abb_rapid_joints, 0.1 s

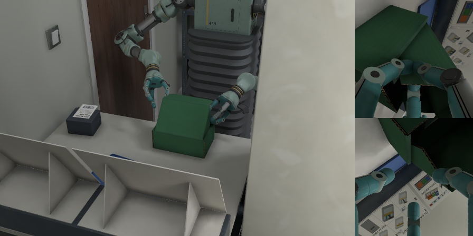R joints 21 52 -47 127 24 -50 44, 504 -172 150, 79 42 -45, 27 42 87, 55, tips 0 -36 147, 30 18 146, -30 17 147. L joints 17 32 -44 120 17 -58 -84, 524 88 121, 82 -39 -41, 57 50 65, 2, tips 0 6 147, 7 -4 146, -12 -7 148. Torso joints 490. Base. Camera 1935 469 1051, -79 -30 -54, -35 94 -1
T_ROB_R: MoveAbsJ [20.7,52.2,-47.0,127.1,23.6,-50.2,43.9], vmax, fine, tool0;
T_ROB_R: g_MoveTo 55.0;
T_ROB_R: Set_thumb [0.0,-36.2,146.9];
T_ROB_R: Set_index [30.5,17.5,146.3];
T_ROB_R: Set_middle [-30.5,17.4,146.8];
T_ROB_L: MoveAbsJ [16.7,31.9,-43.9,120.4,16.7,-57.7,-83.8], vmax, fine, tool0;
T_ROB_L: g_MoveTo 2.2;
T_ROB_L: Set_thumb [0.0,5.7,147.2];
T_ROB_L: Set_index [7.0,-3.6,146.2];
T_ROB_L: Set_middle [-11.9,-7.1,147.5];
Set_torso [489.9];
Set_base [0.0,0.0,0.0];

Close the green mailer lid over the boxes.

T_ROB_R: MoveAbsJ [34.7,54.4,-49.6,126.2,47.4,-62.7,48.0], vmax, fine, tool0;
T_ROB_R: g_MoveTo 57.9;
T_ROB_R: Set_thumb [0.0,-37.0,146.9];
T_ROB_R: Set_index [32.0,18.5,146.3];
T_ROB_R: Set_middle [-32.1,18.3,146.8];
T_ROB_L: MoveAbsJ [16.8,32.0,-44.0,120.2,16.9,-57.6,-83.9], vmax, fine, tool0;
T_ROB_L: g_MoveTo 0.0;
T_ROB_L: Set_thumb [0.0,-2.3,143.0];
T_ROB_L: Set_index [0.0,0.3,142.3];
T_ROB_L: Set_middle [-2.7,-1.7,142.6];
